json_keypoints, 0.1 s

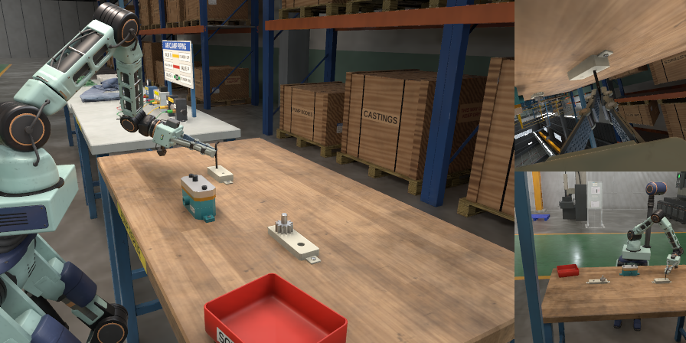R 491 267 80, 86 -39 -33, 42 91 0, 6. Base. Camera 373 -1008 431, 20 93 -31, 98 -21 0
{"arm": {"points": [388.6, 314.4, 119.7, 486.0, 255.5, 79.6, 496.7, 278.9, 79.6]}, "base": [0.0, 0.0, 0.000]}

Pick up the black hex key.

{"arm": {"points": [388.6, 314.4, 114.8, 487.2, 258.1, 74.7, 495.5, 276.3, 74.6]}, "base": [0.0, -0.1, 0.000]}
